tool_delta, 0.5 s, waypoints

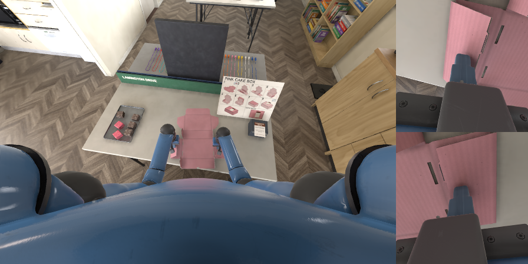R 145 902 338, 1 100 0, 100 -1 1, 0. L -167 863 336, -1 100 0, 100 1 1, 0. Base. Head 0 63. Camera 919, 0 89 45, 100 0 0

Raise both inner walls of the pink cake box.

R500500505500500500500 L501524541499500500500 B500500500
